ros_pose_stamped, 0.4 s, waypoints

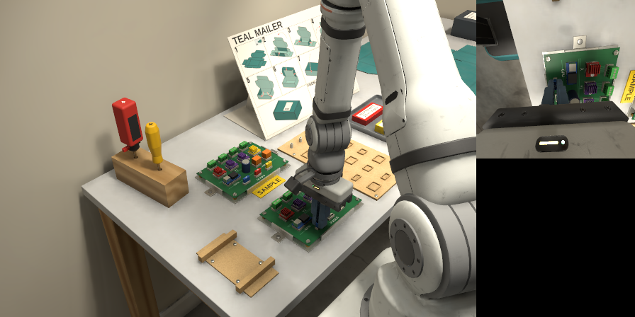R 362 -186 30, 0 0 -100, 100 0 0, 5. Base. Camera -37 409 715, 59 -55 -59, -70 -71 -4
pose: {position: {x: 0.3625, y: -0.1860, z: 0.0298}, orientation: {x: -0.706, y: -0.708, z: -0.002, w: 0.000}}
gripper: {position: 0.0047}
base: {forward: 0.0000, left: 0.0000, turn_left: 0.000}

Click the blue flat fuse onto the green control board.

pose: {position: {x: 0.3625, y: -0.1860, z: 0.0296}, orientation: {x: -0.706, y: -0.708, z: -0.002, w: 0.000}}
gripper: {position: 0.0197}
